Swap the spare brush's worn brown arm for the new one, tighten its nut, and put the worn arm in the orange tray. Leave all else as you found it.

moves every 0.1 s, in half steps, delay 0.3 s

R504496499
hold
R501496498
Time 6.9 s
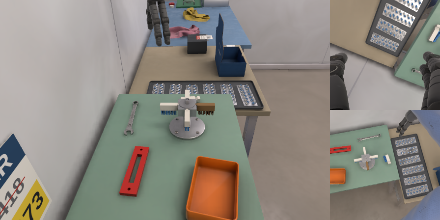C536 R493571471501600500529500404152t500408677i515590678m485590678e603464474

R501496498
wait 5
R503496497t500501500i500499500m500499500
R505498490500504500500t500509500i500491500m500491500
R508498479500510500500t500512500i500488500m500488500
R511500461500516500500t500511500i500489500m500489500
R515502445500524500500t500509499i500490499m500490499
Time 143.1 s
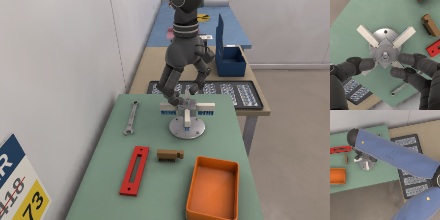C536 R515590392500600500423500437035t500470659i515532660m485522659e601474453

R502496499
Rm500501500
hold
hold
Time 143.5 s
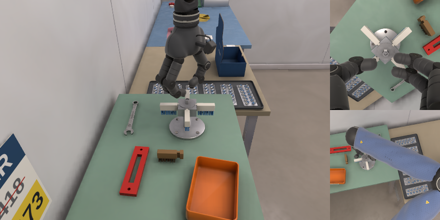C536 R515586392500600500423500437028t500474658i515525660m485524660e603471452

R499498490500494500500
R494498479500486500500
R484500459500474500500
R476504438500460500500
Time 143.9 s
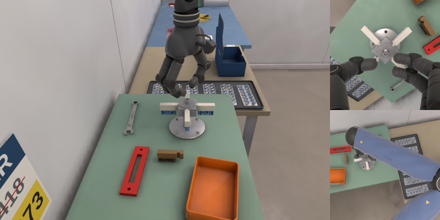C536 R515586392500600500423500437028t500474658i515525660m485525660e603471452

R468512420500448500500
R463522411501440502500
R464536413499440502500
R467548418498442501500
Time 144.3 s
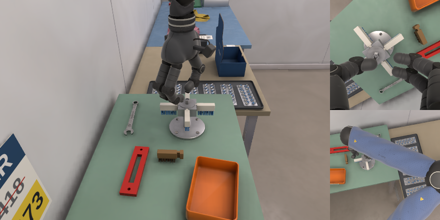C536 R511587384500600500436500424028t500474658i515525660m485525660e597467445

R473554431498452501500e431520458
R478552446499464502500e437544485
R487540464499476502500e455544503
R494522481498486501500
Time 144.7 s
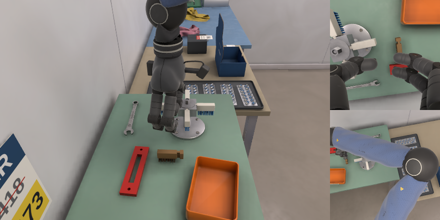C536 R504595366501600501473501404028t500474658i515525660m485525660e582463430

R499508490
R503500495499498502500
hold
hold
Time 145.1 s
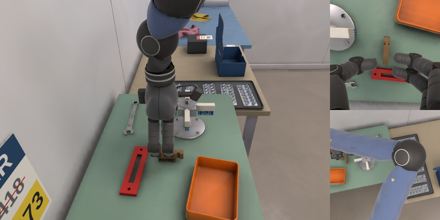C536 R500604358501600501493501400028t500474658i515525660m485525660e572469426

R502504499
R502514499
R504528499
R504536501500502500500
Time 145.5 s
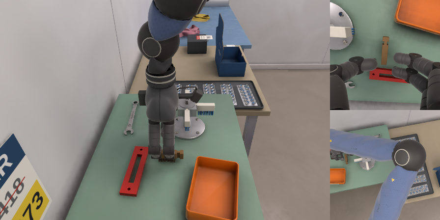C536 R500604357500600500494500400028t500474658i515525660m485525660e572470427

R504538501
R502532499
R502524499
R501514498
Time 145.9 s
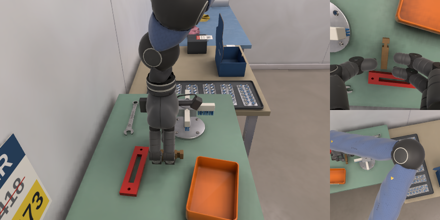C536 R500610357500600500493500400028t500474658i515525660m485525660e570472427

R504504499
hold
hold
hold
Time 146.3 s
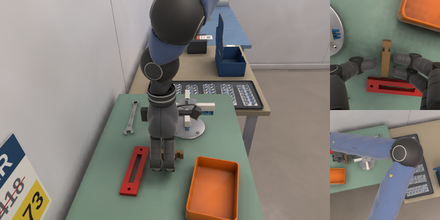C536 R500615358500600500493500400028t500474658i515525660m485525660e567475427

R501498498t500505500i500495500m500495500
hold
Ri500495500m500495500
R502496499t500503500i500495500m500495500
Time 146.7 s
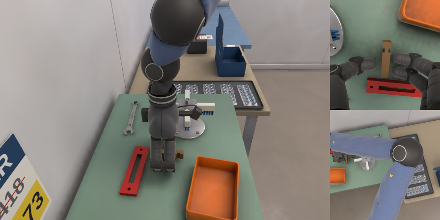C536 R500616358500600500493500400028t500474658i515525660m485525660e567475427

Ri500495500m500495500
Rt500503500i500495500m500495500
Rt500503500i500495500m500495500
Rt500504500i500495500m500495500
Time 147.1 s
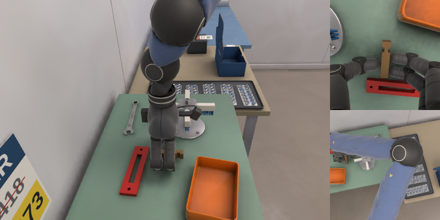C536 R500616358500600500493500400017t500479659i515518660m485518660e567475427

Rt500501499i500498499m500498499
Rt500507495i500495496m500495496
Rt500512492i500491494m500491494
Rt500514492i500489494m500490494
R503490497t500514493i500489495m500489495
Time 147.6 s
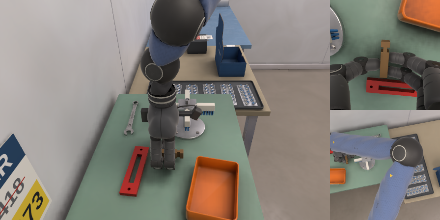C536 R500616357500600500493500400011t500481659i515514661m485514661e567475427

R505480494
R513462486500502500500i500488495
R524444474500506500500i500488494m500488494
R538428458500510500500
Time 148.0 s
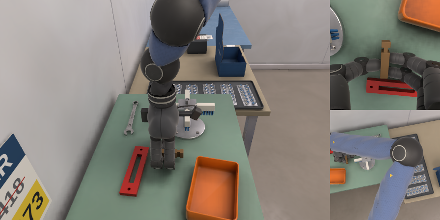C536 R500616357500600500493500400008t500483657i515514659m485514659e568475427

R550424444499512498500
R563440431499514498500e511478488
R569466423499516498500e490508501
R566496426499516498500e474524497
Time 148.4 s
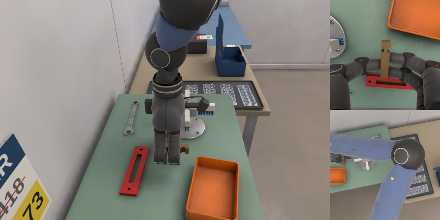C536 R504606353500600500489500401008t500483658i515514660m485514659e572470426

R553518440499514498500e471518488
R538522458499510498500e477512486
R524514474
R513508488
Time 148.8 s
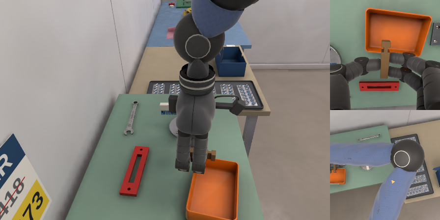C536 R517598338500600500478500402008t500483658i515514660m485514659e572468424

R507500496498502501500
hold
hold
R501504498500498500500
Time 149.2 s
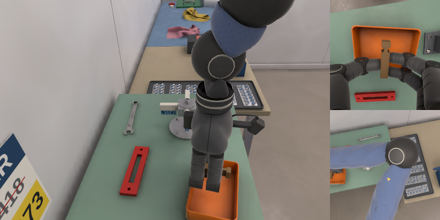C536 R523602332500600500474500404008t500483658i515514660m485514659e568469421

R501512498
R502524499500496500500
R504532499
R504538501
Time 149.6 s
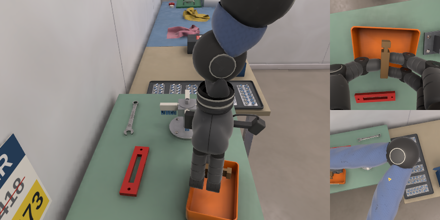C536 R523602332500600500473500404008t500483658i515514660m485514659e568469422

R504536499
R502530499
R503522497
R502512499
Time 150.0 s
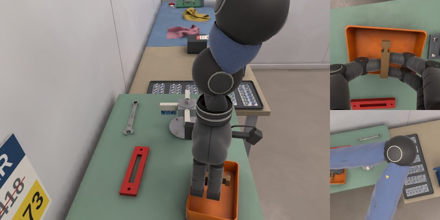C536 R523609332500600500475500403008t500483658i515514660m485514659e565472421

R502506499
hold
hold
hold
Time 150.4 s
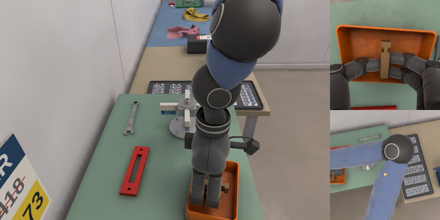C536 R523615332500600499475500403008t500483658i515514660m485514659e563474420

Rt500506497i500494497m500494497
Rt500500499i500499500m500499500
Rt500499500i500501500m500501500
Rt500498500i500503500m500503500
Rt500497500i500504500m500504500
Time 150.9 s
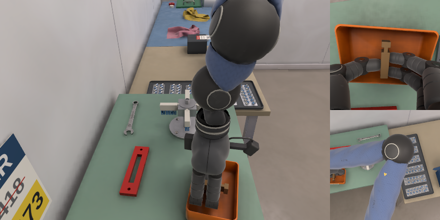C536 R523615332500600499475499403008t500483658i515514660m485514659e562475420

Rt500492500i500509500m500509500
R503490497t500489500i500512500m500511500
R503480497t500493500i500509500
R504462499
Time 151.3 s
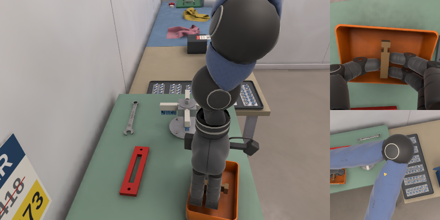C536 R523615332500600499475499403014t500480658i515516660m485516660e562475420

R502446499
R502424499
R503410497t500500501e536470508
R503402497e540468507
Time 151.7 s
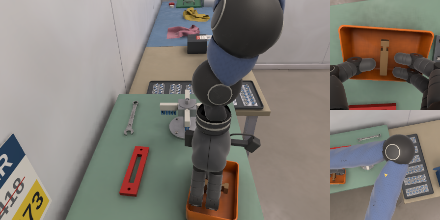C536 R523612332500600499475499403033t500471658i515527660m485527660e564473421

R501402498e539466505
R502422499e532474501
R501446498e519484501
R502476499
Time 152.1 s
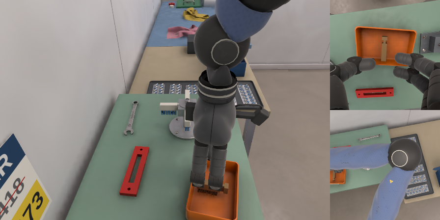C536 R523594332500600499475499403034t500471659i515527660m485527660e573466423

R502490499
hold
hold
hold
